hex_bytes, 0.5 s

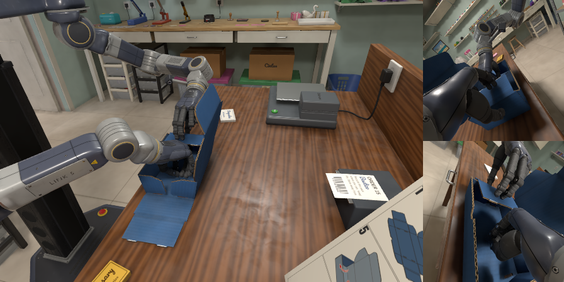R -112 433 522, 11 99 12, 63 -16 76, 0, tips 11 40 119, 22 43 123, 3 48 123, -13 51 122, -27 53 109. L -100 377 630, -9 90 -43, 19 43 88, 53, tips 15 -13 124, 23 -81 125, 6 -81 125, -10 -40 66, -21 -39 59. Base. Camera 448, -2 54 84, 100 4 0

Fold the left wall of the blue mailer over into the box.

800800800800800800FFF8008008008008008008008008008008008008008008008017FF80F7EE8077FC725800800800800800800800800800800800800800800800800800800
